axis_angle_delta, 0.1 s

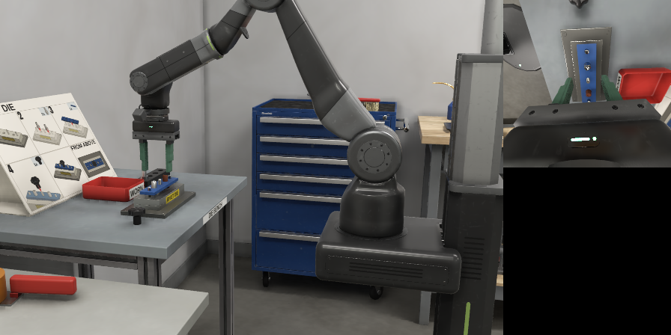R 610 -41 109, 1 1 -100, 100 5 1, 54. Base. Camera 9 1271 428, 25 -94 -22, -97 -26 0

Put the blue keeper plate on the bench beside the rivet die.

position: 0.2 -1.7 -1.1; rotation: -0.19 0.03 -0.98 2.4
base: 0.0 0.0 0.0
